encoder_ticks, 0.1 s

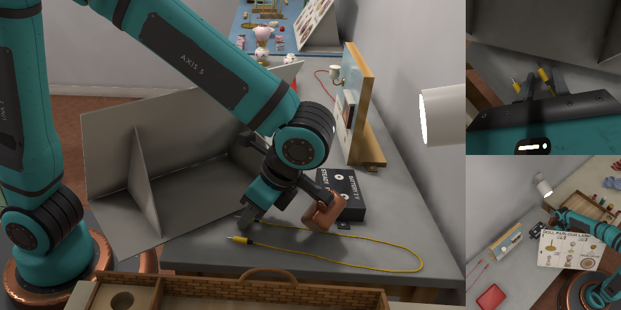R joints 14 5 119 6 80 12, 545 -94 15, -36 19 -91, 47 88 0, 34. Camera 551 -657 515, -6 84 -54, 100 7 0
2202,2105,3399,2114,2953,2184,34

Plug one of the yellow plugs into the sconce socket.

2203,2105,3400,2114,2952,2183,2
